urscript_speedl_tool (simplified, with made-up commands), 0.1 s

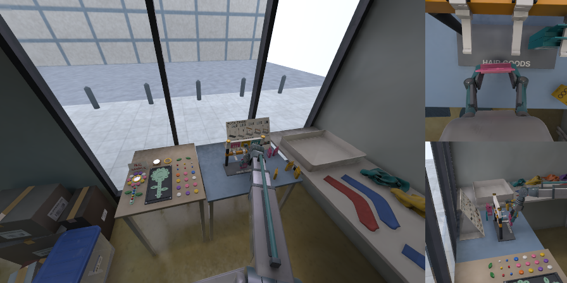R 235 753 740, -11 90 41, 96 0 27, 51. Base. Camera 823, 0 60 80, 100 0 0

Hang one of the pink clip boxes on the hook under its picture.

speedl(in_tool([0.009, -0.083, 0.026, -0.02, 0.08, 0.13]), a=5)
rq_move(122)
set_base([0.000, 0.000, 0.00])
